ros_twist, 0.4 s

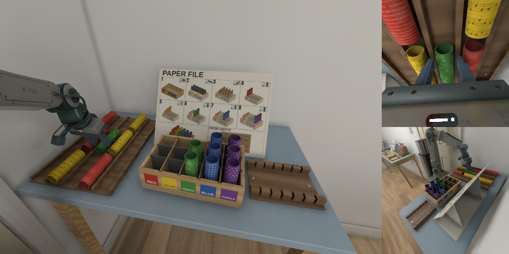R 479 154 39, 35 4 -93, -12 99 0, 44. Camera 95 -320 427, 80 26 -54, 30 -95 -1

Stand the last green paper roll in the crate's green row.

twist: {linear: {x: 0.009, y: 0.000, z: -0.024}, angular: {x: 0.00, y: 0.00, z: 0.00}}
gripper: {position: 0.044}
